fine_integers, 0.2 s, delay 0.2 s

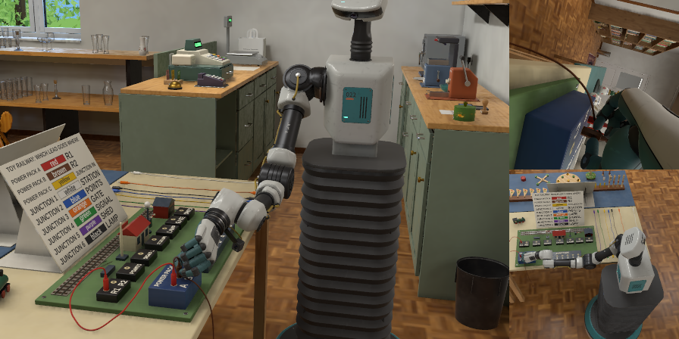R 718 -367 833, 51 -73 -46, 82 58 -1, 4, tips 18 33 105, 18 60 107, 7 44 70, -10 40 62, -21 39 56. Base. Camera 1913 35 1416, -95 -18 -26, -19 98 2
71828,-36733,83294,9633,18699,-5944,442,1791,3284,10545,1823,6044,10704,661,4408,7007,-962,4030,6150,-2125,3950,5591,0,0,0

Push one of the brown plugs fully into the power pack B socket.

70381,-34484,84908,9627,18692,-5953,1270,1769,2748,10659,1752,6690,10784,661,4392,7340,-960,4049,6590,-2121,3895,5858,8,-3,2
